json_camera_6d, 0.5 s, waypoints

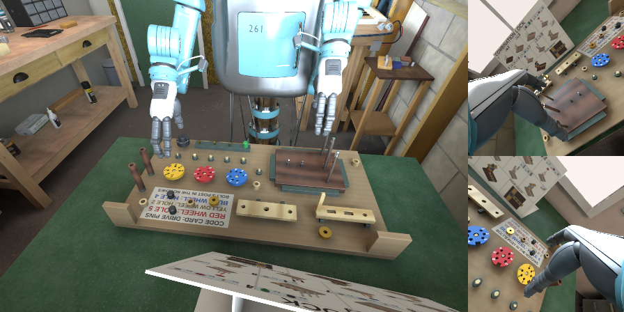R -153 -45 588, 3 75 66, -14 66 -74, 96, tips 15 -12 123, 21 106 124, 4 106 125. L 214 -101 595, 3 72 69, 14 -69 71, 96, tips 15 12 123, 22 -105 124, 5 -106 125. Base. Camera 1306, -3 -75 -66
{"right": {"position": [-0.153, -0.045, 0.588], "rotation": [0.990, 0.072, -0.121, -0.138, 0.661, -0.737], "gripper": 0.096, "thumb": [0.015, -0.012, 0.123], "index": [0.021, 0.106, 0.124], "middle": [0.004, 0.106, 0.125]}, "left": {"position": [0.214, -0.101, 0.595], "rotation": [-0.990, -0.070, 0.122, 0.137, -0.688, 0.713], "gripper": 0.096, "thumb": [0.015, 0.012, 0.123], "index": [0.022, -0.105, 0.124], "middle": [0.005, -0.106, 0.125]}, "base": [0.000, 0.000, 0.000]}

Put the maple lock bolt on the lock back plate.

{"right": {"position": [-0.147, -0.047, 0.589], "rotation": [0.998, 0.023, -0.067, -0.065, 0.665, -0.744], "gripper": 0.096, "thumb": [0.015, -0.012, 0.123], "index": [0.021, 0.106, 0.124], "middle": [0.004, 0.106, 0.125]}, "left": {"position": [0.233, -0.094, 0.584], "rotation": [-0.990, -0.070, 0.122, 0.137, -0.688, 0.713], "gripper": 0.083, "thumb": [0.015, 0.002, 0.124], "index": [0.024, -0.092, 0.126], "middle": [0.006, -0.095, 0.125]}, "base": [0.000, 0.000, 0.000]}
